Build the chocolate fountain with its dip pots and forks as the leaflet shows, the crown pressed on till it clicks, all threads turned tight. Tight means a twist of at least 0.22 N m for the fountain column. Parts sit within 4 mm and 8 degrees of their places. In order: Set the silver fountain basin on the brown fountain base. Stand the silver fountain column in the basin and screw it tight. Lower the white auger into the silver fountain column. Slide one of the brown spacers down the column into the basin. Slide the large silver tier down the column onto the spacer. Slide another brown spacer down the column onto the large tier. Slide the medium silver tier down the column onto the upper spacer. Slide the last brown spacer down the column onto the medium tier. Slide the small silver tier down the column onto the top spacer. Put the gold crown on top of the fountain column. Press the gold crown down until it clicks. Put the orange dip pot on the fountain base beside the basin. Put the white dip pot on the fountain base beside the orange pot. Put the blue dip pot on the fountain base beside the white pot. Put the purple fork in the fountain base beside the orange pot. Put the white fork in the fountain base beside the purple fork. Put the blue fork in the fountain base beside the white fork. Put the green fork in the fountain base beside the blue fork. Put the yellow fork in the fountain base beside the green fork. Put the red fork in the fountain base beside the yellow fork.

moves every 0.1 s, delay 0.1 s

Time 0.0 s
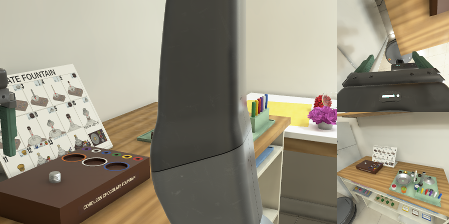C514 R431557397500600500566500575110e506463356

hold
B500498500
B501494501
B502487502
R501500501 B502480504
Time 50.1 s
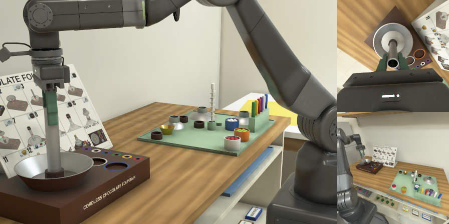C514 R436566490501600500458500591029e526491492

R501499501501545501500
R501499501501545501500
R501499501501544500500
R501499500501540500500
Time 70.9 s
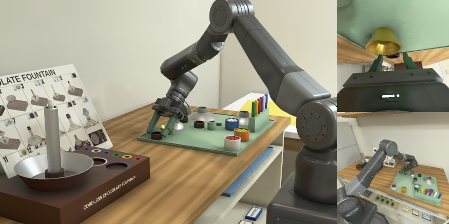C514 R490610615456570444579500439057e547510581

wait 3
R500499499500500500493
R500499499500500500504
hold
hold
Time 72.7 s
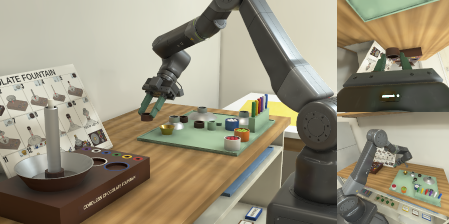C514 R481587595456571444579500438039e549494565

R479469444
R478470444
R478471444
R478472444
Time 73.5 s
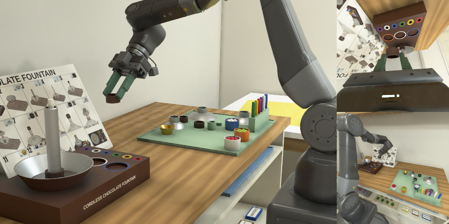C514 R462564550457571444579500438039e553476533

R478474443
R478475443
R478476443
R477478443
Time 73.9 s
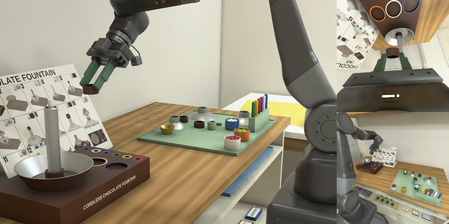C514 R450552522457571444579500438039e554473521

R477480442
R478483443
R481492450
R485501460
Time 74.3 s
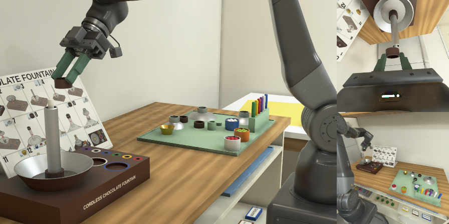C514 R440544500457571444579500438039e552473512

R491507476
R497510490
R501507498
hold
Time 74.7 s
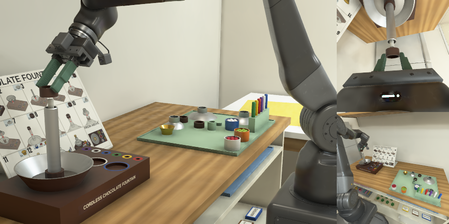C514 R435547488456571444579500438039e548475508

hold
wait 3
R502499501
R502499502
R502499502
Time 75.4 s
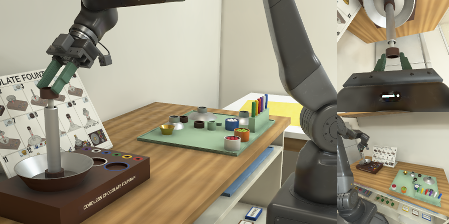C514 R435548488457571444579500438039e548475508

hold
hold
R502506500
R502513500
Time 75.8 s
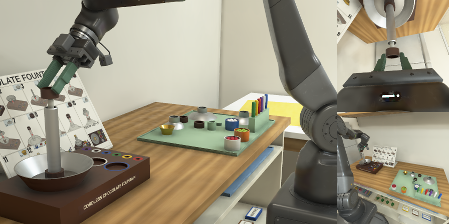C514 R435548489456571444579500438039e548475508

R501515500
R501515500
R502520500
R502527500
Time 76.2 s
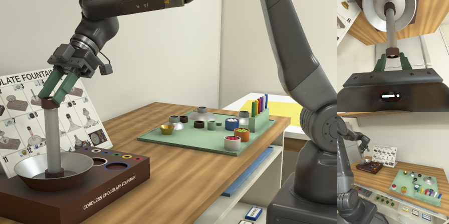C514 R435553489457571444579500438039e546476508

R501534500
R501539500
R501542501
R501541501
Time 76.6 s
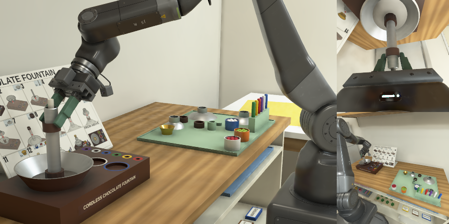C514 R435569488457571444579500439039e540479508

R502539500
R502534500
R502524500
R502514501
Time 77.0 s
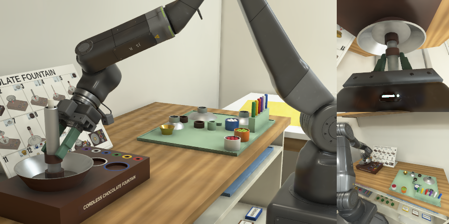C514 R435587488457571444579500439039e532485509

R501506501
hold
R501499500
hold
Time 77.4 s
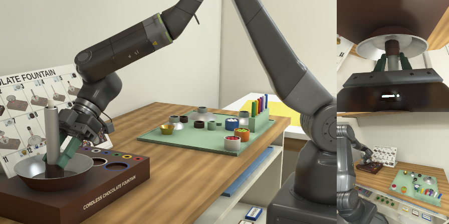C514 R435591489456571444579500438039e530486509

hold
hold
hold
R501499499
hold
hold
hold
R501499500500500500517
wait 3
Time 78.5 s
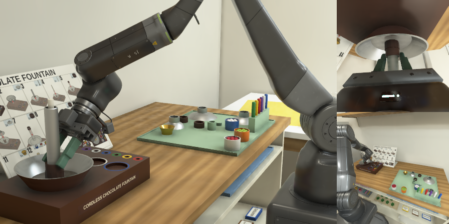C514 R435591488457571444579500438039e530486509

hold
hold
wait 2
R505493506
R509486512
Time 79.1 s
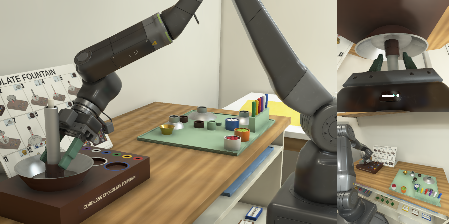C514 R435591488457571444579500438056e530486509

R516479524500502500500
R522477535500503500500
R527480546500505500500
R529488555501506500500
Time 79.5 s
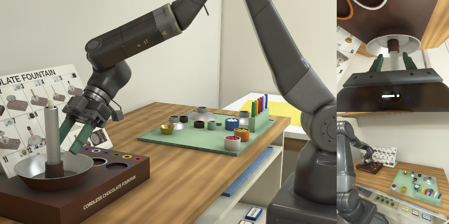C514 R440584496455571445578500437056e538481513

R530494559501507500500
R529497560500508499500
R528499559500510499500
R528500559501510499500
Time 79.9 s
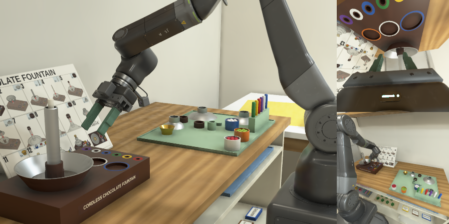C514 R454579523450571451570500428056e548476522

R528501559501510499500
R528502560501511499500
R528503560501512499500
R528503559501512499500
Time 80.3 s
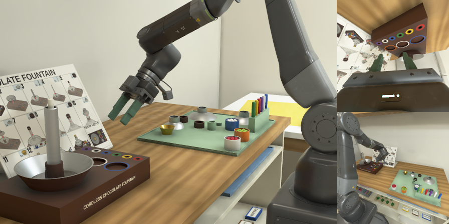C514 R467580549443572460558500418056e555474530

R527504559501512499500
R527504559501512499500
R527504560501513499500
R527504560501513499500
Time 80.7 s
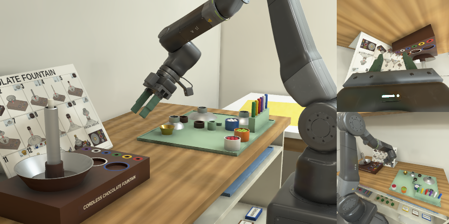C514 R479582575438573471542500409056e560474539

R527504559501513499500
R527504559501513499500
R527504559501513499500
R527505559500513499500
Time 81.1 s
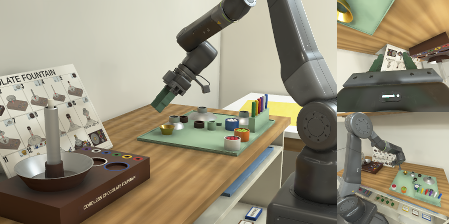C514 R492584601435574484523500403056e564477550

R527505559500513499500
R527505559501513499500
R527505558501512499500
R526505558501512499500
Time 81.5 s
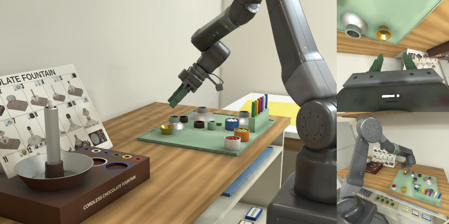C514 R503586624434575495506499400056e568482561

R526505559501511499500
R527506559501511500500
R527507558500510500500
R527506557500509499500
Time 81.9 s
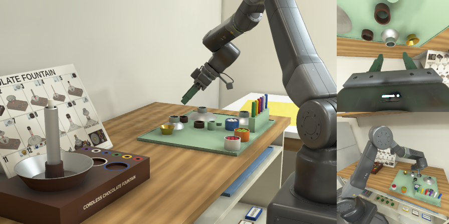C514 R517589654435576508487500401056e571490574

R526507558501509499500
R525509556501508499500
R522510549500507500500
R518509539500505500500
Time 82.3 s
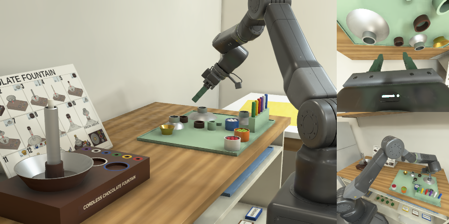C514 R527592676437576515476500403056e575502588

R512508525501503500500
R507507513501502500500
R503504504
hold
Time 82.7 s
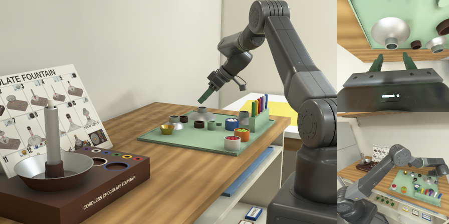C514 R535597692439577519469499405056e577512595

hold
hold
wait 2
R499499498
hold
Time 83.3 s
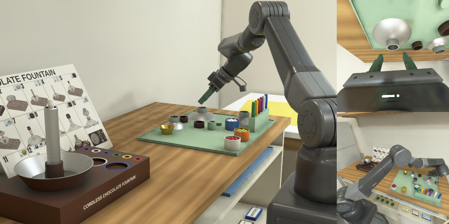C514 R535598692439577520469500405056e577512596

hold
hold
R501507498
R501515498
R500518499
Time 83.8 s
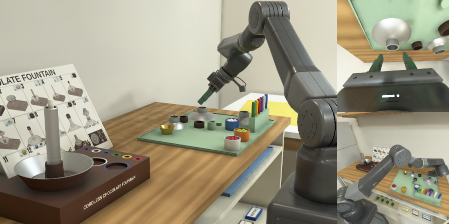C514 R535599692439577520469500405056e577512596

R500515499
R500509499
hold
hold
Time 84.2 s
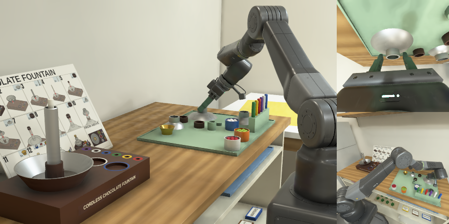C514 R535606692439576520469500405056e577515598

R501498498500500500477
hold
hold
hold
R500499499
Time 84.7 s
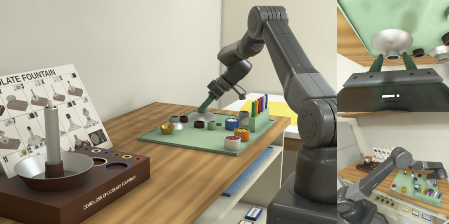C514 R535606692439577520469500405056e577515598

hold
hold
R500499499501500500492
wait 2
R500491498500500500500
R498482495
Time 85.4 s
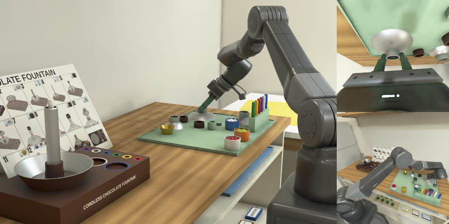C514 R535606692439576520469500405039e577515598

R492471481500498500500
R485465466500496500500
R480465454500495500500
R477470448500494500500
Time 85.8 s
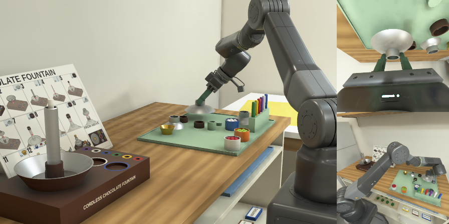C514 R531595684438577518472500404039e576506591

R476474445500493500500
R475476444500493500500
R475477443500492500500
R475478443500491500500
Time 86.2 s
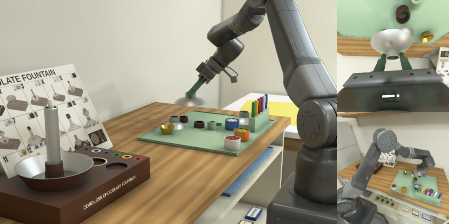C514 R520584662437576513481501402039e573490575

R474479443499491500500
R474480443499491500500
R474480443500491500500
R475480443500491500500
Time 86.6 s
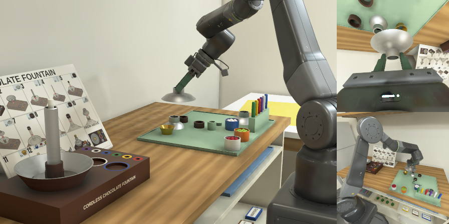C514 R509576640436577505492500400039e571480559

R475481442500490500500
R474482442500490500500
R474481442499490500500
R475481442499489501500
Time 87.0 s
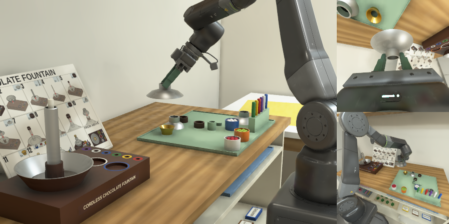C514 R495567612436577495508501400039e570473544

R475482442500489501500
R475483443500490500500
R474483442500490500500
R474483442500490500500
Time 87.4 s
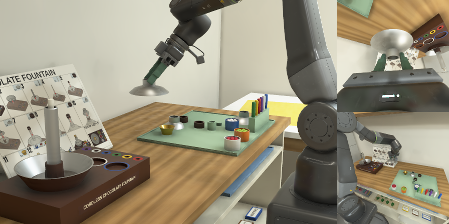C514 R483560588438577485524500403039e571469532

R475483442499490500500
R475483443499490500500
R474484443500490501500
R474484443500490501500
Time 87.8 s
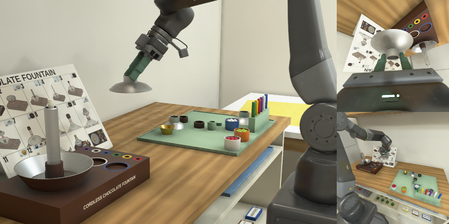C514 R471553563441577476538500408039e571467523

R475484443500491500500
R475485442499492500500
R474486442499492501500
R474487443500492501500
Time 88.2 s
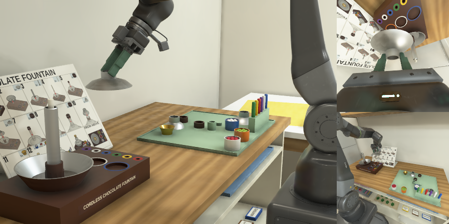C514 R459546538445577468550500414039e569467516

R474487443500492501500
R474487442499493500500
R475490443499493500500
R476493444500494501500
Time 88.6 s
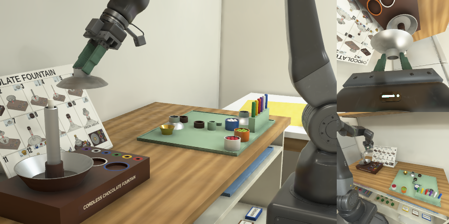C514 R446541512449577462560500420039e563468511

R479499451500495501500
R483505461
R490509477499498500500
R497509490
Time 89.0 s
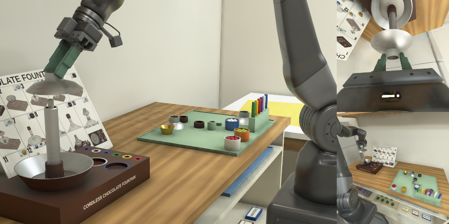C514 R436541491452577458566500425039e555472505

R501505499500499501500
hold
R501499501500500500500
hold
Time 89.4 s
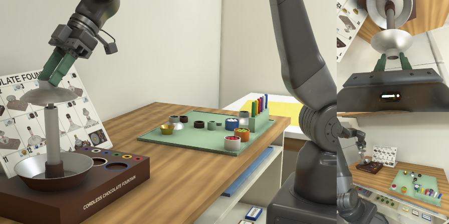C514 R435544488452577457567500426039e553472505

R501500500
R502506501
R502514501
R502519501
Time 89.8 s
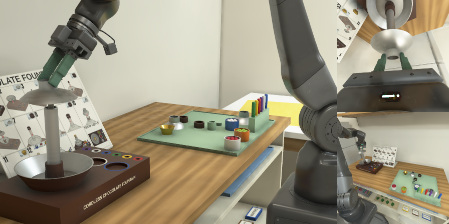C514 R434544488452577457567500426039e552473505

R503520502
R502518502
R502518501
R501525500
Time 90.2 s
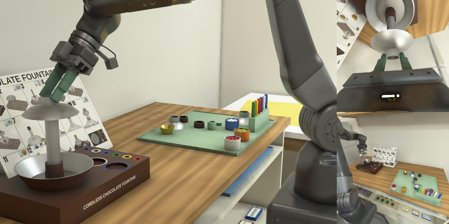C514 R435554489452577457567500426039e550474505

R501535500
R501541500
R501541500
R501538500
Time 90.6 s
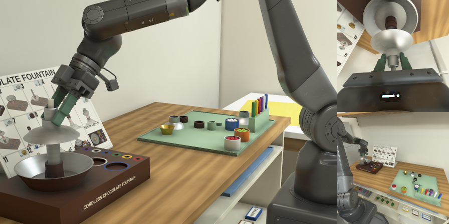C514 R435568489452577457567500426039e544477505

R501534500
R501525500
R501515500
R501505500
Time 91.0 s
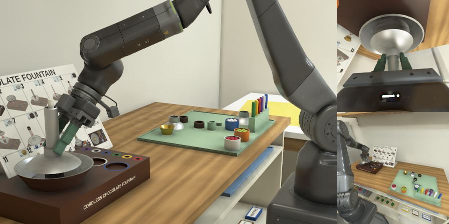C514 R435583489452577457567500426039e537481505

hold
hold
R501499500500500500517
hold
hold
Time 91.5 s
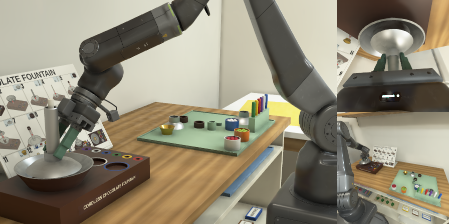C514 R435585489452577457567500426039e536482505

hold
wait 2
R502499501
hold
hold
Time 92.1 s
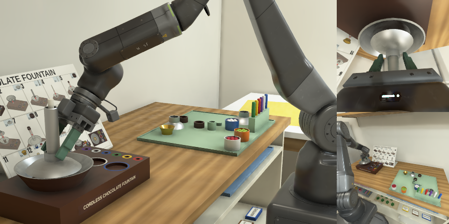C514 R435585489452577457567500426056e536482505

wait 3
R502499501
R502499502
hold
hold
